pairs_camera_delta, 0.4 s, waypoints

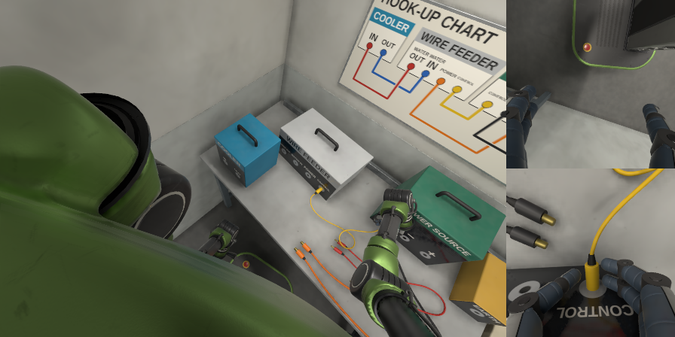R 570 248 893, 7 43 90, -70 -63 35, 25, tips 0 -21 145, 12 21 146, -12 21 146. L -141 415 1011, 1 48 88, -54 74 -40, 126, tips 0 75 145, 12 -74 147, -12 -74 147. Base. Head 32 61. Camera 1829, 0 -48 -88

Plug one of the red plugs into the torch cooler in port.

R: position x=-9 y=-5 z=-26 grip=-8 thumb thumb_x=+0 thumb_y=+4 thumb_z=+0 index index_x=+0 index_y=-5 index_z=+0 middle middle_x=+0 middle_y=-4 middle_z=+0 | L: position x=+0 y=+0 z=+0
